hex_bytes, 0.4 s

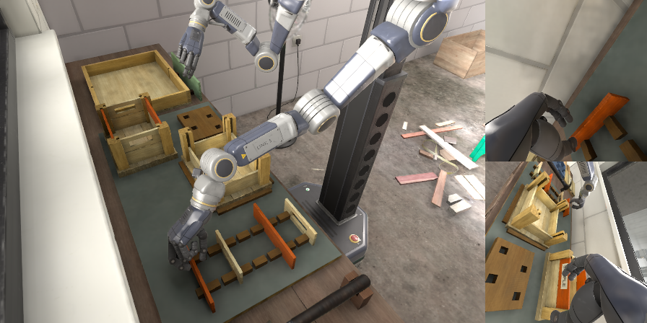R -202 522 1050, -41 91 -1, 3 0 -100, 61, tips 15 9 124, 24 84 126, 6 84 125, -10 40 66, -22 39 60. L -124 669 379, 21 90 -39, 88 1 48, 24, tips 15 -27 124, 24 -66 125, 6 -66 125, -10 -40 66, -21 -39 59. Base. Camera 1550, -1 68 73, 100 1 0

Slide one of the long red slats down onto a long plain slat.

8008008008008008005ED8008008008008008008008008008008008008008008008A57F794B800800800DC38017BD800801863801800850801800800800800800800800800800
